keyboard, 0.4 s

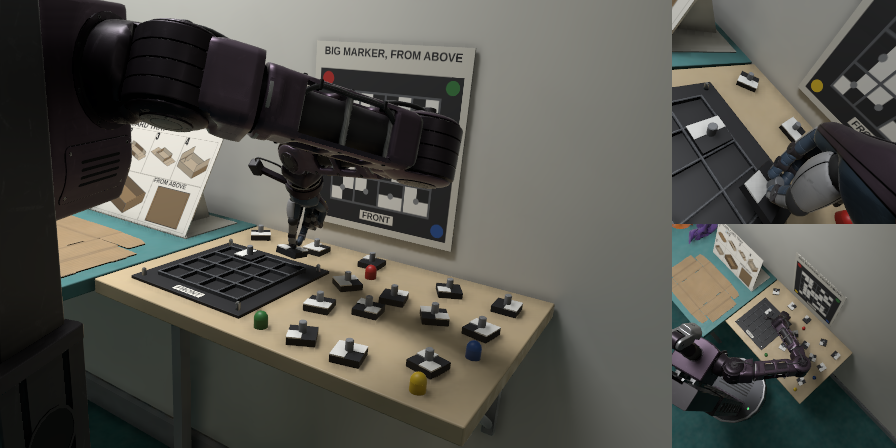R -57 332 1011, -15 99 -4, 26 8 96, 4, tips 13 30 104, 20 46 106, 5 47 106, -8 35 50, -18 34 45. Base. Camera 404, 2 28 96, 100 -6 0

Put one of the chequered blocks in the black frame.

> a6 f12 e3 x4
